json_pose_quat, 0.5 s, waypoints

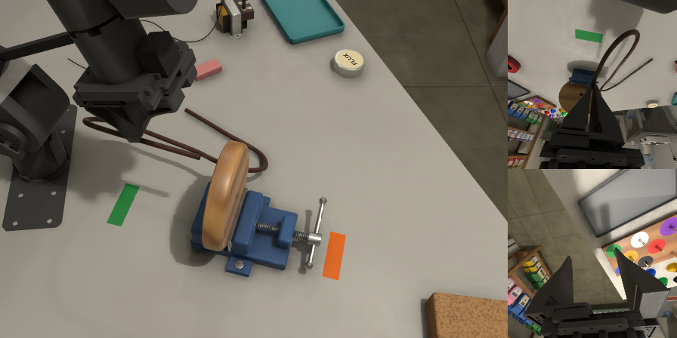R 398 -295 121, -3 -1 -100, 1 100 -1, 75. L 197 239 124, 29 -13 -95, 39 92 -1, 5. Camera 279 -111 538, 8 57 -82, 99 -10 3
{"right": {"position": [0.398, -0.295, 0.121], "rotation": [0.014, -0.007, -1.000, 0.003], "gripper": 0.075}, "left": {"position": [0.197, 0.239, 0.124], "rotation": [0.158, 0.194, 0.967, -0.037], "gripper": 0.005}}

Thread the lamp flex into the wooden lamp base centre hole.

{"left": {"position": [0.199, 0.234, 0.121], "rotation": [0.166, 0.174, 0.970, -0.033], "gripper": 0.000}}
